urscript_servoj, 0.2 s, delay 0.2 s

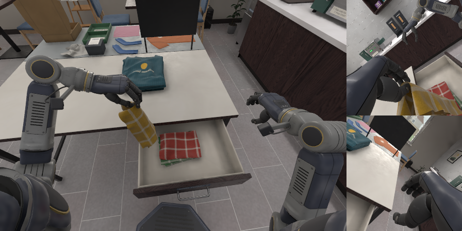R joints 63 24 -45 128 35 -82 -5, 469 -253 1021, 40 7 -91, 90 15 40, 52, tips 15 13 124, 21 80 126, 4 80 125, -13 81 122, -27 83 109. L joints 58 52 -46 103 102 -93 -43, 422 167 1067, 9 -40 -91, -20 89 -41, 0, tips 16 -44 123, 21 -58 126, 4 -58 125, -12 -52 122, -27 -54 109. Torso joints 576. Base. Head 5 52. Camera 108 7 1430, 61 5 -79, 9 -100 0
servoj([1.1059, 0.4191, -0.7789, 2.2409, 0.6123, -1.4296, -0.0844]) # right
rq_move(118) # right
set_thumb([0.015, 0.013, 0.124]) # right
set_index([0.021, 0.080, 0.126]) # right
set_middle([0.004, 0.080, 0.125]) # right
set_ring([-0.013, 0.081, 0.122]) # right
set_little([-0.027, 0.083, 0.109]) # right
servoj([1.0204, 0.9031, -0.7949, 1.7895, 1.7821, -1.6249, -0.7422]) # left
rq_move(255) # left
set_thumb([0.016, -0.044, 0.123]) # left
set_index([0.021, -0.058, 0.126]) # left
set_middle([0.004, -0.058, 0.125]) # left
set_ring([-0.012, -0.052, 0.122]) # left
set_little([-0.027, -0.054, 0.109]) # left
set_torso([0.576])
set_base([0.000, 0.000, 0.0000])
set_head([0.0873, 0.9066])

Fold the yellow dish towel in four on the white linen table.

rq_move(117) # right
set_index([0.021, 0.081, 0.126]) # right
set_middle([0.004, 0.081, 0.125]) # right
set_little([-0.027, 0.084, 0.109]) # right
servoj([1.0123, 0.9018, -0.8117, 1.7936, 1.7537, -1.6220, -0.7417]) # left
set_thumb([0.018, -0.059, 0.116]) # left
set_index([0.020, -0.046, 0.121]) # left
set_middle([0.005, -0.053, 0.123]) # left
set_base([0.000, 0.000, 0.0001])
